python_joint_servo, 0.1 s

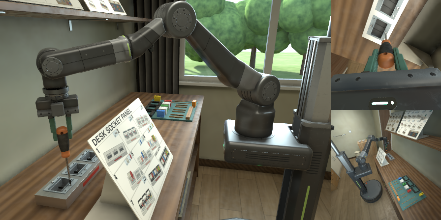R joints -36 63 37 0 80 -85, 669 367 227, 0 0 -100, -85 -52 0, 31. Torso joints 520. Base. Camera 216 979 541, 20 -93 -32, -98 -21 0
arm.servo_j([-0.635, 1.094, 0.646, -0.002, 1.401, -1.485])
arm.gripper.move(0.031)
torso.move(0.520)
base.move(0.000, 0.000, 0.000)

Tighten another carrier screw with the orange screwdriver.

arm.servo_j([-0.633, 1.089, 0.657, 0.003, 1.389, -1.985])
arm.gripper.move(0.021)
